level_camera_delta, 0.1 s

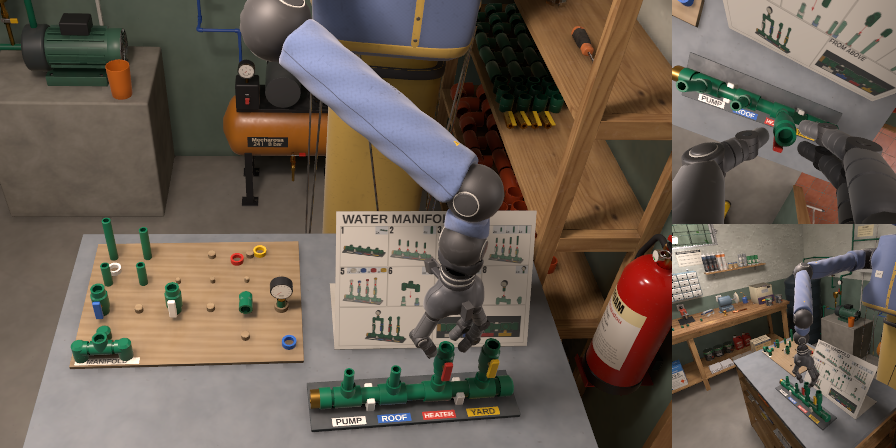R 258 1086 862, 5 100 1, 91 -5 42, 37, tips 0 -31 177, 15 28 178, -15 29 178. Base. Camera 2092, 3 68 73, 100 -5 0

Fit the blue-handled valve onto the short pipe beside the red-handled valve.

R489480503500500500511t500495500i500506501m500505500
